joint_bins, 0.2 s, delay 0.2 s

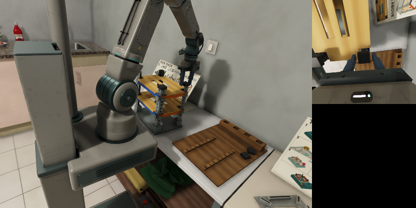R joints -14 18 2 110 -1 51 -73, 495 119 286, 0 0 -100, 100 -2 0, 49. Torso joints 598. Base. Camera -148 -513 604, 52 71 -47, 83 -54 11

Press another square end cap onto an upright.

128 123 127 122 129 140 132 114 128 128 128 128
